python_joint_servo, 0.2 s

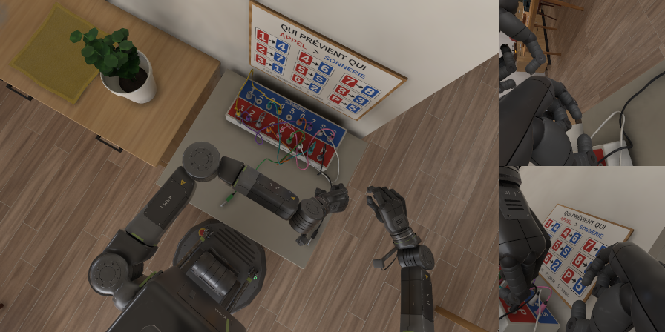R joints 99 46 -123 70 38 52 56, 611 -173 197, 33 72 -60, 25 55 80, 10, tips 17 29 106, 18 65 108, 6 43 74, -10 41 66, -21 39 60. L joints 90 7 -93 88 43 -65 19, 552 -92 135, 48 30 -83, -49 87 4, 10, tips 17 -29 106, 17 -65 108, 6 -44 75, -10 -40 66, -21 -39 60. Torso joints 272. Base. Camera 339 71 1050, 12 10 -99, 64 -77 0
right.servo_j([1.720, 0.803, -2.152, 1.214, 0.655, 0.902, 0.972])
right.gripper.move(0.010)
right.move_thumb(0.017, 0.029, 0.106)
right.move_index(0.018, 0.065, 0.108)
right.move_middle(0.006, 0.043, 0.074)
right.move_ring(-0.010, 0.041, 0.066)
right.move_little(-0.021, 0.039, 0.060)
left.servo_j([1.563, 0.123, -1.617, 1.542, 0.750, -1.138, 0.340])
left.gripper.move(0.010)
left.move_thumb(0.017, -0.029, 0.106)
left.move_index(0.017, -0.065, 0.108)
left.move_middle(0.006, -0.044, 0.075)
left.move_ring(-0.010, -0.040, 0.066)
left.move_little(-0.021, -0.039, 0.060)
torso.move(0.272)
base.move(0.000, 0.000, 0.000)

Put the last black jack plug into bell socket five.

right.servo_j([1.718, 0.802, -2.152, 1.213, 0.656, 0.902, 0.971])
right.gripper.move(0.011)
right.move_index(0.017, 0.065, 0.108)
right.move_ring(-0.010, 0.041, 0.065)
right.move_little(-0.022, 0.039, 0.059)
left.servo_j([1.525, 0.134, -1.544, 1.501, 0.953, -1.056, 0.225])
left.gripper.move(0.011)
left.move_thumb(0.017, -0.028, 0.106)
base.move(0.000, 0.000, -0.001)
